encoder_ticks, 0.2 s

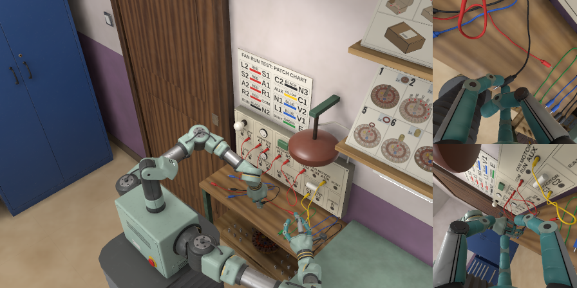R joints 85 78 -123 111 -112 -51 29, 481 -268 215, 61 78 14, 9 11 -99, 40, tips 0 -27 146, 24 14 146, -25 14 146. L joints 99 5 -114 90 -121 81 43, 541 -25 90, 28 4 -96, 89 -39 24, 19, tips 0 -28 102, 11 -4 144, -12 -5 146. Torso joints 349. Base. Camera -456 -954 1551, 49 60 -63, 73 -68 -7
3014,2934,654,3312,769,1465,2380,40,0,-27,146,24,14,146,-25,14,146,3178,2103,755,3076,671,2966,2534,19,0,-28,102,11,-4,144,-12,-5,146,349,0,0,2048

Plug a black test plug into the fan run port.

2974,2896,677,3337,848,1458,2288,39,0,-27,146,24,14,146,-25,14,146,3223,2175,737,3152,705,2898,2273,4,0,-28,102,2,-4,140,-4,-5,143,349,0,0,2048
